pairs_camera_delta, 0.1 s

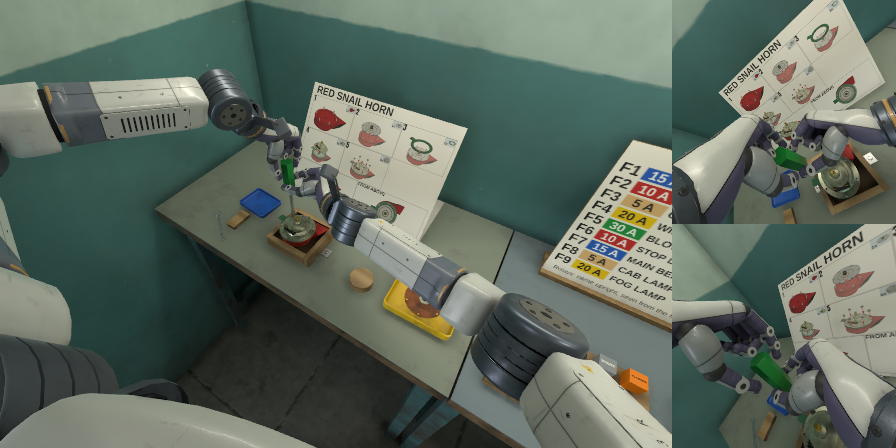R -106 -96 731, -89 -5 46, 37 -69 62, 11, tips 15 30 124, 15 66 125, 7 45 63, -10 43 56, -22 42 51. L -109 -124 702, -1 67 74, -56 61 -56, 24, tips 15 -19 124, 15 -74 126, 6 -43 74, -10 -41 66, -21 -39 59. Base. Head 24 48. Camera 644, 0 -67 -74

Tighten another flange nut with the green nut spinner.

R: position x=+0 y=+0 z=+0 grip=-11 thumb thumb_x=+1 thumb_y=+12 thumb_z=-3 index index_x=+1 index_y=-12 index_z=-3 middle middle_x=+0 middle_y=+0 middle_z=+0 ring ring_x=+0 ring_y=+0 ring_z=+0 little little_x=+0 little_y=+0 little_z=+0 | L: position x=+0 y=-1 z=+0 rotation rx=+0.0 ry=-14.1 rz=-15.6 thumb thumb_x=+0 thumb_y=+0 thumb_z=+0 index index_x=+0 index_y=+0 index_z=+0 middle middle_x=+0 middle_y=+0 middle_z=+0 ring ring_x=+0 ring_y=+0 ring_z=-1 little little_x=+0 little_y=+0 little_z=+0 | base forward=+0 left=+0 turn_left=+0.0 | head pan=-0.1 tilt=+0.0
